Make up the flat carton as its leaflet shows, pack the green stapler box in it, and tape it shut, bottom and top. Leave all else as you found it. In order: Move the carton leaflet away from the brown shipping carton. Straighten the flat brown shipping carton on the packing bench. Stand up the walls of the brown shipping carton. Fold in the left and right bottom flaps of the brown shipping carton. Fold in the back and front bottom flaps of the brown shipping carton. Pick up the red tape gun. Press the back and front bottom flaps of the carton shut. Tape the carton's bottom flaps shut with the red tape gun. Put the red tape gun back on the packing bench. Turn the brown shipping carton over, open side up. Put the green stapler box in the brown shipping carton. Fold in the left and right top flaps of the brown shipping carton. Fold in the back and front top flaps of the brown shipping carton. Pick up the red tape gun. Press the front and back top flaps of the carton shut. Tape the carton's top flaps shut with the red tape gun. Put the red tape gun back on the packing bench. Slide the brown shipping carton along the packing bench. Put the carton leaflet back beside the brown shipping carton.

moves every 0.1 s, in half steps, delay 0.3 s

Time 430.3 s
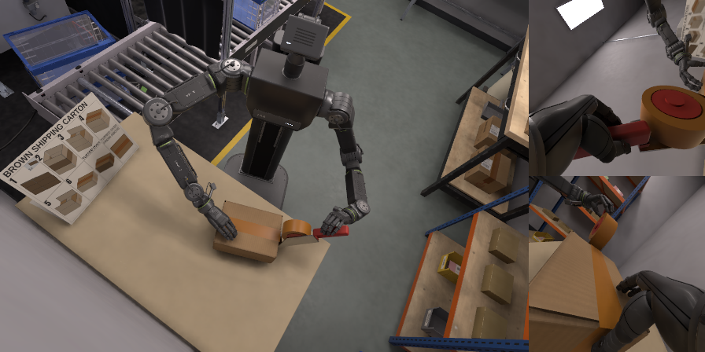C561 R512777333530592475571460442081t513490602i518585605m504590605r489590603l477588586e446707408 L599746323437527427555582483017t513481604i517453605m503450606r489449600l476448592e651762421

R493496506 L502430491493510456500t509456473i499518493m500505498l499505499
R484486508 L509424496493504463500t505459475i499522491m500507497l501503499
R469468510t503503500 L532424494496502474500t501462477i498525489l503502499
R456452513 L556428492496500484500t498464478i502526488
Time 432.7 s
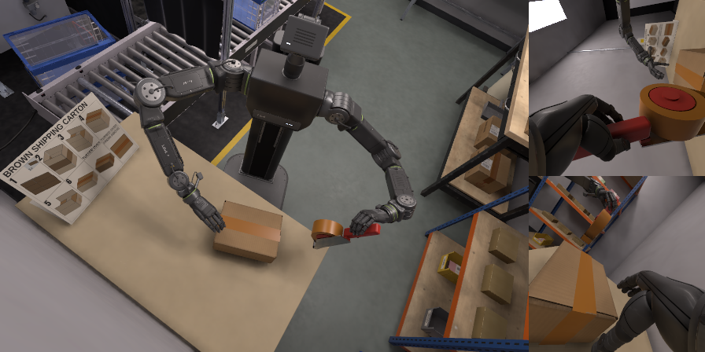C561 R499763336530592475571461441081t512489603i518589604m504590605r489590603l477588586e440694416 L617722317445547431580554473016t509479604i520452604m502449606r490448600l478446592e673734408

Lr500508497
Lt506457477i499513495l501506498
Li498512495l500506498
Lt507457476r501508497
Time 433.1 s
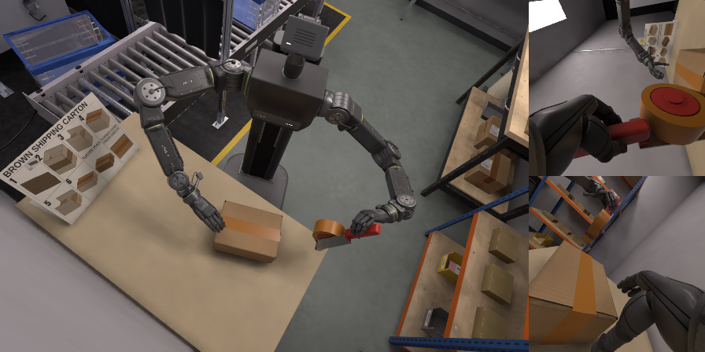C561 R499763336530592475571461441081t512489603i518589604m504590605r489590603l477588586e440694416 L617722317445547431580554473016t507479604i519451605m504449606r490447600l478445592e673735408

Li498513494l500504499
Li499514494l501505499
Li500515494
Lt507457477
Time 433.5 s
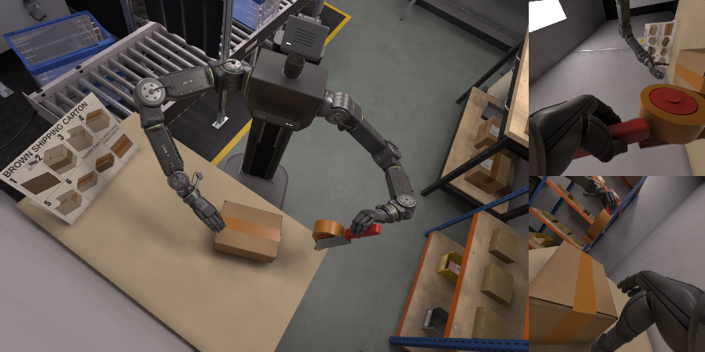C561 R499763336530592475571461441081t512489603i518589604m504590605r489590603l477588586e440694416 L617722317445547431580554473016t508478604i517450605m503449606r489447600l477446592e673735408

hold
hold
Lt507457476l500505499
hold
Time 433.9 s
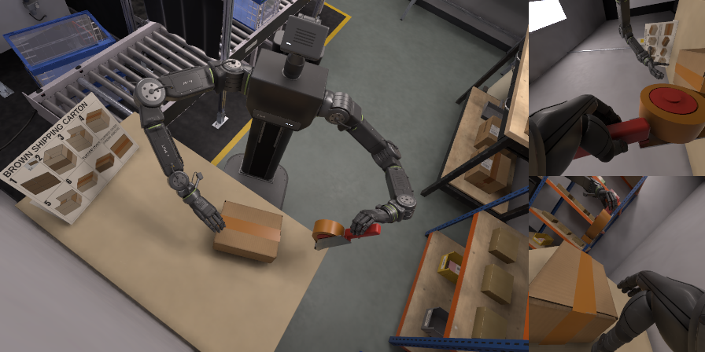C561 R499763336530592475571461441081t512489603i518589604m504590605r489590603l477588586e440694416 L617722317445547431580554473016t509478604i518450605m503449606r489447600l477446592e673735408

hold
hold
Lt508457476l500505499
hold
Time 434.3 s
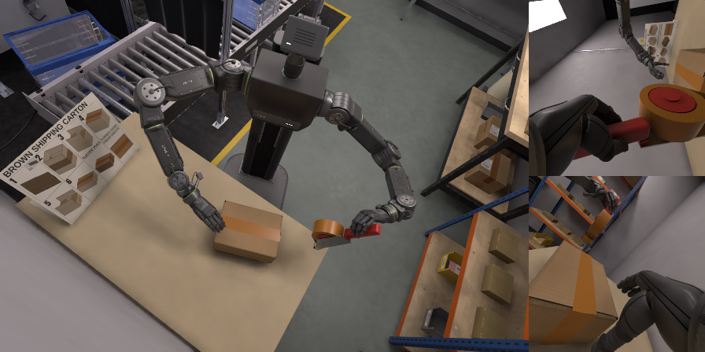C561 R499763336530592475571461441081t512489603i518589604m504590605r489590603l477588586e440694416 L617722317445547431580554473016t509478604i519450605m503449606r489447600l477446592e673734408

hold
hold
hold
hold
hold
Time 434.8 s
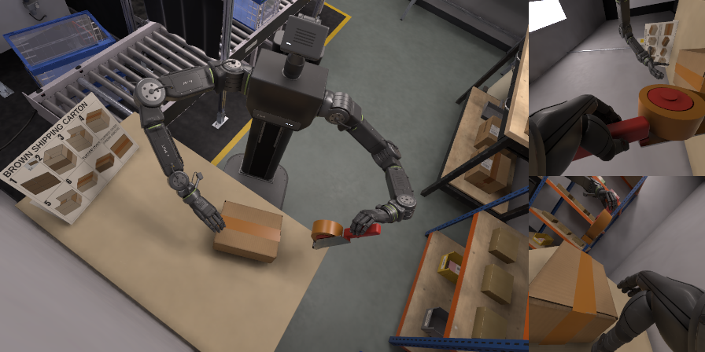C561 R499763336530592475571461441081t512489603i518589604m504590605r489590603l477588586e440694416 L617722317445547431580554473016t511478604i519450605m503448606r489448600l477447592e673734408

hold
hold
Lt508457476i498517493m500509496l500505499
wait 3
Li499520491m501510495
hold
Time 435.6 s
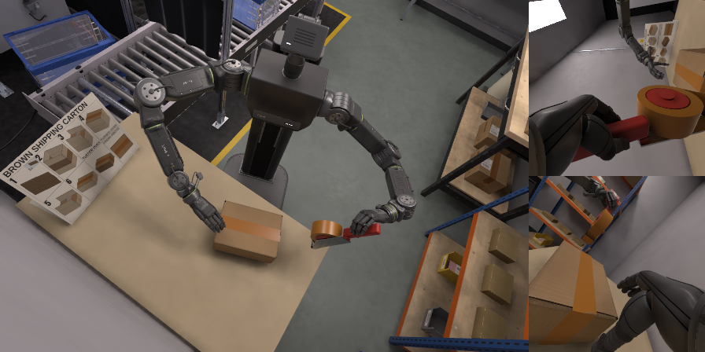C561 R499763336530592475571461441081t512489603i518589604m504590605r489590603l477588586e440694416 L617722317445547431580554473015t513477604i518448606m503448606r489448600l477448591e673734408

hold
hold
hold
hold
hold
hold
hold
hold
hold
Lt505459476l501504499
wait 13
Lt504459477m501511495l500503499
hold
hold
hold
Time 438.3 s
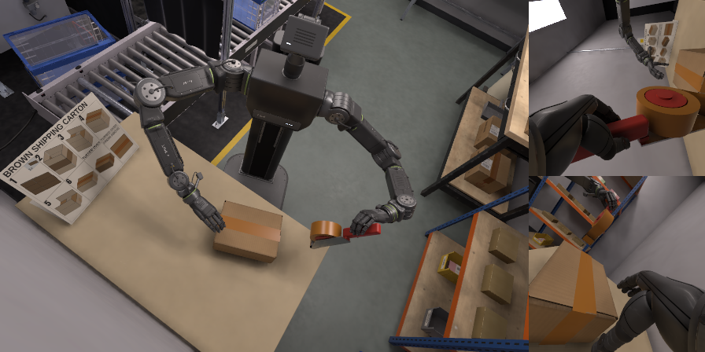C561 R499763336530592475571461441081t512489603i518589604m504590605r489590603l477588586e440694416 L617722317445547431580554473015t513477604i517448606m503448606r489449600l477449591e673734408

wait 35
Lt503459477i499521490m500511494
hold
hold
hold
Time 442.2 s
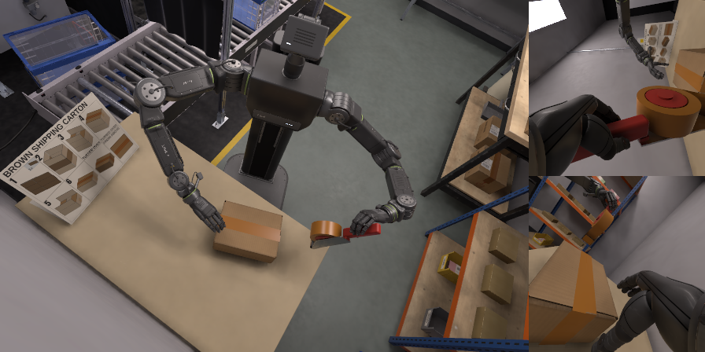C561 R499763336530592475571461441081t512489603i518589604m504590605r489590603l477588586e440694416 L617722317445547431580554473015t513477604i518448606m504448606r489449600l477448591e673734408

hold
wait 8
R497496503500502498500t500508501i500494501m500496500r500497499l500498501 L486502510508502500500
R492494502500506498500t500514501i500488501m500491500r500491499l500494503 L470508520518504497500
R488488501500512498500t500516501i500485501m500487500r500489500l500492504 L443520535535508493500t505458477r501507498l501503499
